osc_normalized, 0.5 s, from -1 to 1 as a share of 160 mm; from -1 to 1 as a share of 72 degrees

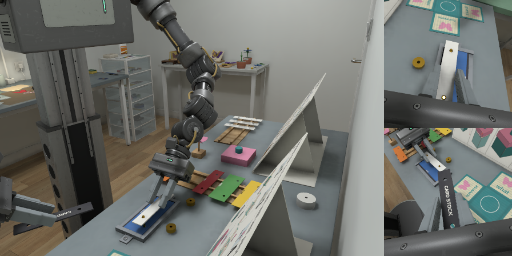R 472 -292 144, 21 76 -62, 96 -27 0, 27. L 485 -45 49, 20 -75 -63, -96 -26 0, 27. Base. Camera 990 -407 487, -66 65 -37, 71 70 -3

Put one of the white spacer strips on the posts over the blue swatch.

[0.000, 0.000, 0.000, 0.000, 0.000, 0.000, 0.59, -0.002, 0.001, -0.115, 0.000, 0.000, 0.000, 0.24, 0.000, 0.000, 0.000]
